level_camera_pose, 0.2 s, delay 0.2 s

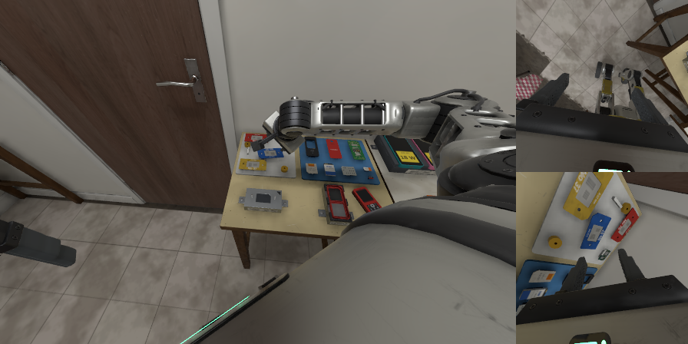R 61 373 433, -7 80 59, -69 -47 55, 56. L -294 232 23, 0 100 0, 87 0 50, 110. Base. Head -30 51. Camera 484, 0 78 63, 100 0 0
R515593358493580559431453555056 L427558256500600500587500550110 B500500500 E500500

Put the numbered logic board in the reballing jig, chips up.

R518597367495590543498457590056
